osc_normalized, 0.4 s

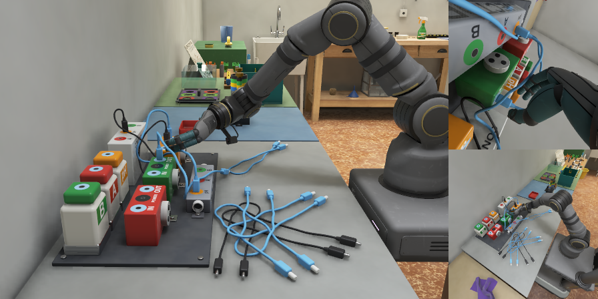R 601 -45 110, 94 2 -35, 0 100 8, 29, tips 13 19 104, 18 61 105, 3 60 105. Base. Camera 476 863 415, 0 -94 -33, -100 0 0

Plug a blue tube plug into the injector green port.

[-0.357, -0.147, 0.079, -0.368, 0.278, 0.419, 0.27, 0.000, 0.000, 0.000, 0.000, -0.004, 0.000, 0.000, 0.000, 0.000, 0.000, 0.000, 0.000]
